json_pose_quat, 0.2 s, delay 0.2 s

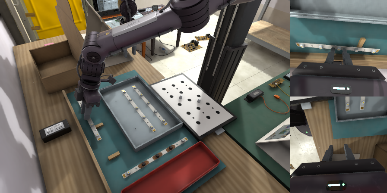R 413 -91 120, 0 0 -100, 99 11 0, 34. L 683 111 36, 33 8 -94, -11 99 5, 24. Base. Camera 680 616 593, -31 -63 -71, -90 43 2
{"right": {"position": [0.413, -0.091, 0.120], "rotation": [0.001, -0.668, -0.744, 0.000], "gripper": 0.034}, "left": {"position": [0.683, 0.111, 0.036], "rotation": [0.171, -0.049, 0.983, 0.034], "gripper": 0.024}, "base": [0.000, 0.000, 0.000]}

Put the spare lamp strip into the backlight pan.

{"right": {"rotation": [0.001, -0.668, -0.744, 0.001]}, "left": {"position": [0.682, 0.111, 0.034], "rotation": [0.171, -0.050, 0.983, 0.034]}}
